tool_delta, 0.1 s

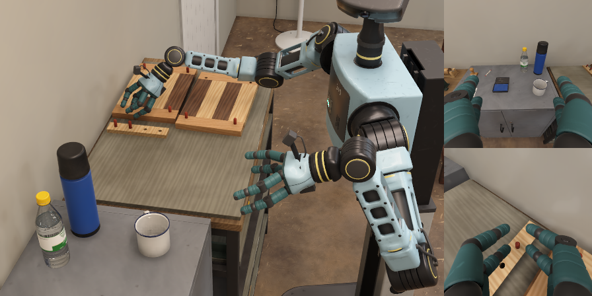R -304 1123 1699, -66 64 -38, -49 0 87, 22, tips 19 -19 131, 19 19 131, -19 20 131, -19 -19 131. L 46 815 967, -91 38 17, 19 4 98, 112, tips 19 66 131, 19 -66 131, -19 -66 131, -19 66 131. Base. Camera 1222, -1 60 80, 100 1 0

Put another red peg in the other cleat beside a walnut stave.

R490499528499501500500i500500500m500501500r500500500 L500500500 B500500500
